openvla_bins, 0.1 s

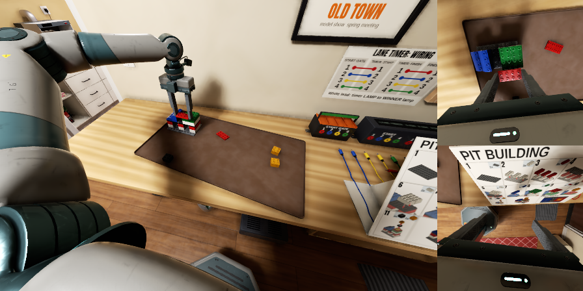R 543 114 232, 0 70 71, 92 28 -27, 128. L -162 -143 666, 0 71 71, 94 24 -24, 63. Base. Head 23 46. Camera 499, 0 -70 -72

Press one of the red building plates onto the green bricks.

128 128 128 128 128 128 255 130 128 131 128 128 128 105 128 128 128 128 128
